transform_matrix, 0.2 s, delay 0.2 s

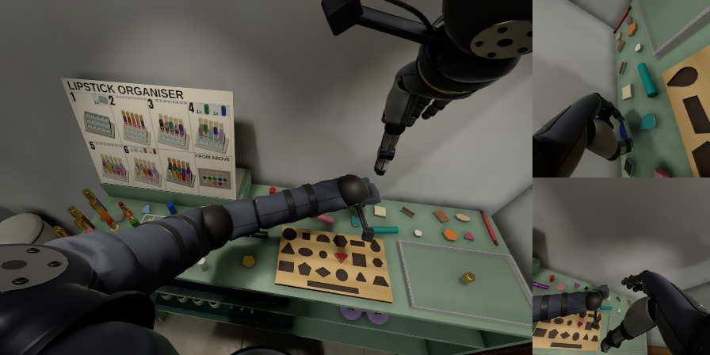R 441 -14 415, 0 0 -100, 100 0 0, 96, tips 15 -12 123, 21 106 124, 4 106 125, -13 107 122, -28 104 102. L 618 -34 32, 30 27 -91, -65 76 0, 19, tips 15 -22 124, 15 -69 126, 6 -44 69, -10 -40 62, -21 -39 56. Base. Camera 122 31 641, 60 27 -75, 41 -91 0
right matrix: 0.000 1.000 -0.001 0.441 1.000 0.000 0.001 -0.014 0.001 -0.001 -1.000 0.415; gripper: 0.096; thumb: 0.015 -0.012 0.123; index: 0.021 0.106 0.124; middle: 0.004 0.106 0.125; ring: -0.013 0.107 0.122; little: -0.028 0.104 0.102
left matrix: -0.692 -0.654 0.305 0.618 -0.598 0.756 0.266 -0.034 -0.404 0.002 -0.915 0.032; gripper: 0.019; thumb: 0.015 -0.022 0.124; index: 0.015 -0.069 0.126; middle: 0.006 -0.044 0.069; ring: -0.010 -0.040 0.062; little: -0.021 -0.039 0.056
base: 0.000 0.000 0.000

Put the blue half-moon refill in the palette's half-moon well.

right matrix: 0.000 1.000 0.000 0.441 1.000 0.000 0.000 -0.013 0.000 0.000 -1.000 0.415
left matrix: -0.815 -0.453 0.362 0.536 -0.411 0.891 0.190 -0.005 -0.409 0.006 -0.913 0.045; gripper: 0.005; thumb: 0.015 -0.030 0.123; index: 0.016 -0.063 0.124; middle: 0.006 -0.044 0.065; ring: -0.010 -0.041 0.059; little: -0.021 -0.041 0.053
